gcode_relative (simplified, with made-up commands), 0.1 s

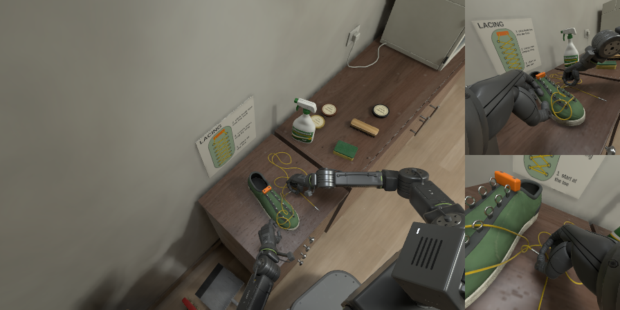R 550 -101 27, -2 38 -93, 100 5 0, 0, tips 15 33 91, 16 44 92, 6 37 54, -8 35 48, -18 34 44. L 435 80 135, 10 -59 -80, -92 24 -30, 5, tips 15 -27 91, 15 -52 92, 5 -36 62, -8 -34 55, -18 -33 50. Base. Camera 193 322 1295, 46 -22 -86, -59 -80 -10

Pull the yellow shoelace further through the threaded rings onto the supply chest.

T1 G91 G1 X-3.6 Y2.3 Z0.3 A0.9 B0.5 C-4.0 S0.0
T2 G91 G1 X0.0 Y0.0 Z0.0 A0.0 B0.0 C0.0 S5.1
